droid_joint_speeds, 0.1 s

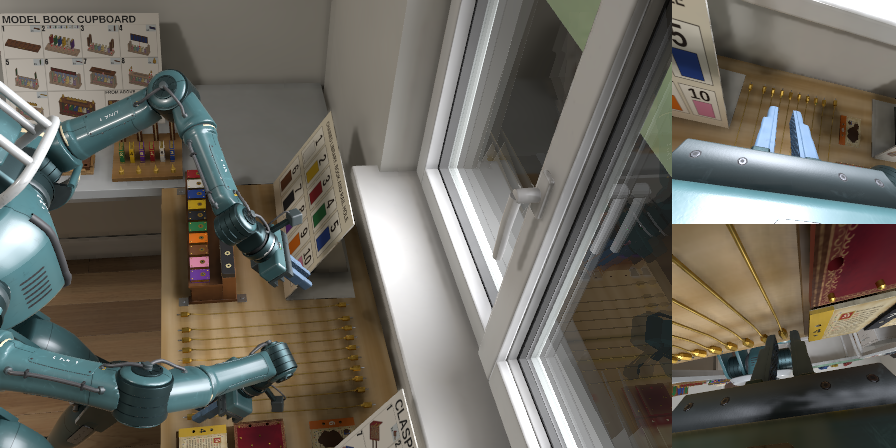R joints 88 12 -122 60 -49 99 -148, 412 -123 24, -70 -10 -71, 15 -99 0, 17. L joints 118 16 -121 92 74 -63 -89, 598 78 207, 64 11 -76, 17 -99 0, 17. Torso joints 297. Base. Camera 576 -943 1349, 5 72 -69, 100 1 8

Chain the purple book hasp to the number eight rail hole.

[-0.03, 0.02, -0.01, 0.03, -0.03, -0.04, 0.00, 0.85, 0.00, 0.00, 0.00, 0.00, 0.00, 0.00, 0.00, 0.84, 0.000, 0.000, 0.000, 0.00]
